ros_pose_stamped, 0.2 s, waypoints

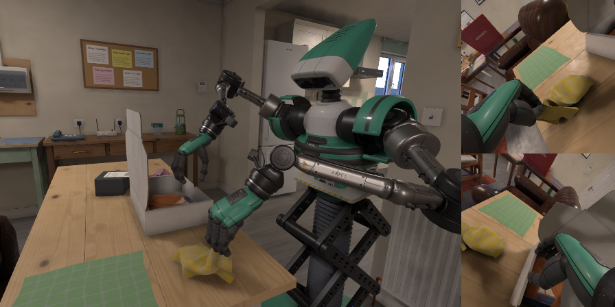R 548 -54 972, 1 7 -100, 100 -1 1, 42, tips 15 18 124, 21 75 125, 4 75 125, -13 75 122, -27 77 109. L 565 198 901, -2 -11 -99, -98 18 1, 0, tips 15 -47 121, 16 -60 126, 3 -55 124, -12 -51 121, -28 -54 109. Base. Camera 796 638 1205, -47 -86 -21, -88 47 3
right_pose: {position: {x: 0.5476, y: -0.0542, z: 0.9720}, orientation: {x: -0.709, y: -0.704, z: -0.026, w: 0.022}}
right_gripper: {position: 0.0421}
right_thumb: {thumb_x: 0.0153, thumb_y: 0.0184, thumb_z: 0.1243}
right_index: {index_x: 0.0211, index_y: 0.0754, index_z: 0.1254}
right_middle: {middle_x: 0.0039, middle_y: 0.0755, middle_z: 0.1255}
right_ring: {ring_x: -0.0125, ring_y: 0.0754, ring_z: 0.1216}
right_little: {little_x: -0.0273, little_y: 0.0775, little_z: 0.1090}
left_pose: {position: {x: 0.5645, y: 0.1982, z: 0.9012}, orientation: {x: 0.640, y: -0.766, z: 0.033, w: 0.044}}
left_gripper: {position: 0.0000}
left_thumb: {thumb_x: 0.0154, thumb_y: -0.0474, thumb_z: 0.1206}
left_index: {index_x: 0.0161, index_y: -0.0599, index_z: 0.1257}
left_middle: {middle_x: 0.0031, middle_y: -0.0555, middle_z: 0.1245}
left_ring: {ring_x: -0.0121, ring_y: -0.0510, ring_z: 0.1213}
left_little: {little_x: -0.0277, little_y: -0.0537, little_z: 0.1091}
base: {forward: 0.0000, left: 0.0000, turn_left: 0.000}

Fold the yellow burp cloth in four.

right_pose: {position: {x: 0.5495, y: -0.0456, z: 0.9658}, orientation: {x: -0.709, y: -0.704, z: -0.027, w: 0.021}}
right_gripper: {position: 0.0425}
right_thumb: {thumb_x: 0.0150, thumb_y: 0.0179, thumb_z: 0.1244}
right_index: {index_x: 0.0211, index_y: 0.0754, index_z: 0.1252}
right_middle: {middle_x: 0.0038, middle_y: 0.0761, middle_z: 0.1254}
right_ring: {ring_x: -0.0129, ring_y: 0.0755, ring_z: 0.1216}
right_little: {little_x: -0.0270, little_y: 0.0776, little_z: 0.1088}
left_pose: {position: {x: 0.5638, y: 0.2112, z: 0.8892}, orientation: {x: 0.657, y: -0.752, z: 0.037, w: 0.046}}
left_thumb: {thumb_x: 0.0193, thumb_y: -0.0716, thumb_z: 0.1064}
left_index: {index_x: 0.0192, index_y: -0.0372, index_z: 0.1164}
left_middle: {middle_x: 0.0043, middle_y: -0.0466, middle_z: 0.1198}
left_ring: {ring_x: -0.0121, ring_y: -0.0509, ring_z: 0.1213}
left_little: {little_x: -0.0276, little_y: -0.0545, little_z: 0.1091}
base: {forward: 0.0000, left: 0.0002, turn_left: 0.000}
